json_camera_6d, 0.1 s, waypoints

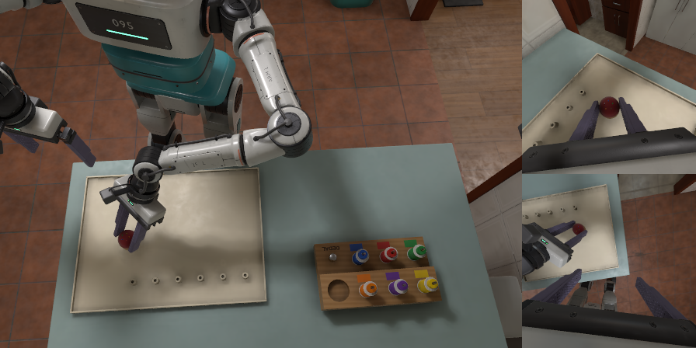R -441 -46 873, 0 38 92, -97 -23 10, 128. L -334 161 982, -39 70 60, -73 -63 27, 47. Base. Camera 1030, 0 -38 -92
{"right": {"position": [-0.441, -0.046, 0.873], "rotation": [-0.250, 0.894, -0.372, -0.968, -0.229, 0.099], "gripper": 0.128}, "left": {"position": [-0.334, 0.161, 0.982], "rotation": [-0.564, 0.327, -0.758, -0.726, -0.634, 0.266], "gripper": 0.047}, "base": [0.000, 0.000, 0.000]}

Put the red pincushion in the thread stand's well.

{"right": {"position": [-0.442, -0.047, 0.873], "rotation": [-0.250, 0.894, -0.372, -0.968, -0.230, 0.098], "gripper": 0.128}, "left": {"position": [-0.284, 0.167, 0.969], "rotation": [-0.492, 0.385, -0.781, -0.800, -0.553, 0.231], "gripper": 0.042}, "base": [0.000, 0.000, 0.000]}
